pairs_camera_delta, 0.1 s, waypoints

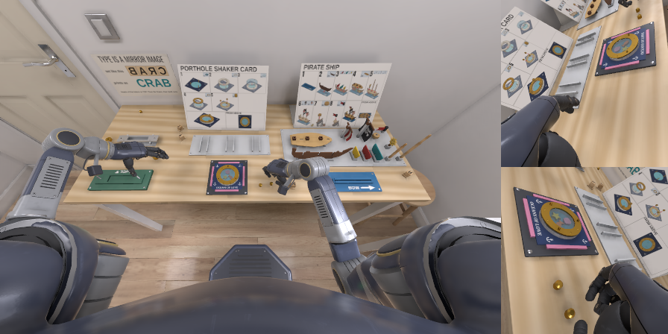R 97 56 708, 0 53 85, -71 -60 38, 15, tips 17 26 106, 17 68 107, 6 44 75, -10 40 66, -21 39 60. L -402 -2 654, 0 53 85, -79 52 -33, 96, tips 15 7 124, 23 -123 116, 4 -123 122, -9 -37 59, -21 -38 54. Base. Head 0 58. Camera 667, 0 -53 -85

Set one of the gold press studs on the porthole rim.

R: position x=+1 y=+1 z=+1 rotation rx=+0.0 ry=+0.2 rz=+0.4 grip=+1 thumb thumb_x=+0 thumb_y=+0 thumb_z=+0 index index_x=+0 index_y=-1 index_z=+0 middle middle_x=+0 middle_y=+0 middle_z=-1 ring ring_x=+0 ring_y=+0 ring_z=+0 little little_x=+0 little_y=+0 little_z=-1 | L: position x=+0 y=+0 z=+0 rotation rx=+0.0 ry=+0.2 rz=-0.2 grip=-1 thumb thumb_x=+0 thumb_y=+0 thumb_z=+0 index index_x=+0 index_y=+2 index_z=+1 middle middle_x=+0 middle_y=+0 middle_z=+0 ring ring_x=+0 ring_y=+0 ring_z=+0 little little_x=+1 little_y=+0 little_z=+1 | base forward=+0 left=+0 turn_left=+0.0 | head pan=-0.6 tilt=-0.1
